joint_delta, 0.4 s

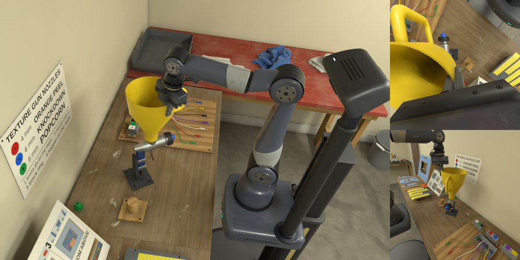R joints 9 8 78 -3 88 -59, 434 -68 424, 10 -7 -99, -76 63 -12, 1. Torso joints 592. Base. Camera 318 822 1186, 1 -73 -68, -99 -11 10

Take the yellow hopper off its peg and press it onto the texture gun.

R499496507497492501499 B500500500
